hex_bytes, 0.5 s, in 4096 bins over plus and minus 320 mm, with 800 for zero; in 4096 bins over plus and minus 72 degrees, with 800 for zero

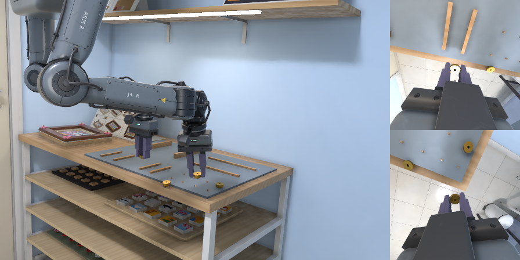R 26 312 1009, 13 98 15, 99 -11 -12, 23. L -162 322 1215, 0 100 0, 80 0 -60, 23. Base. Camera 402, 1 18 98, 100 -6 0

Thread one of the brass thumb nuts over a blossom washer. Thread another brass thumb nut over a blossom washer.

7567577C4800800800FFF7FF7FF7C68077FD800FFF800800800
